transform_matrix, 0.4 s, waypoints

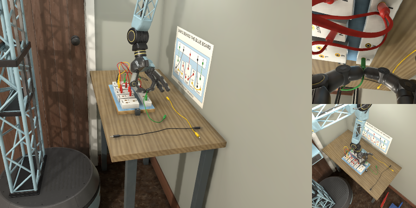R 533 -176 84, 11 -44 -89, 97 25 0, 0, tips 0 -13 158, 30 109 169, 0 9 160, -30 109 168. Camera 265 -1342 616, 24 86 -44, 97 -23 8
matrix: -0.221 0.969 0.113 0.533 0.866 0.248 -0.435 -0.176 -0.450 0.002 -0.893 0.084; gripper: 0.000; thumb: 0.000 -0.013 0.158; index: 0.030 0.109 0.169; middle: 0.000 0.009 0.160; ring: -0.030 0.109 0.168

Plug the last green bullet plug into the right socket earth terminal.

matrix: -0.180 0.981 0.071 0.528 0.927 0.193 -0.320 -0.136 -0.328 0.008 -0.945 0.130; gripper: 0.014; thumb: 0.000 -0.020 0.158; index: 0.030 0.122 0.159; middle: 0.000 0.018 0.160; ring: -0.030 0.122 0.159
